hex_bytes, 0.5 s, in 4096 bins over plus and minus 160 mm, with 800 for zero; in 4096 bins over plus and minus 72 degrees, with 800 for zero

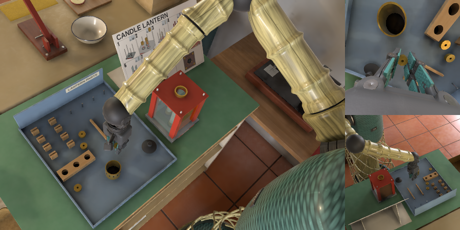R -32 990 458, 1 100 0, -82 1 57, 21. Base. Camera 1056, 14 85 51, 99 -17 0

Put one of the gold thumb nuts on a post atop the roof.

68C6E73967FA7FE5C7E66800800800
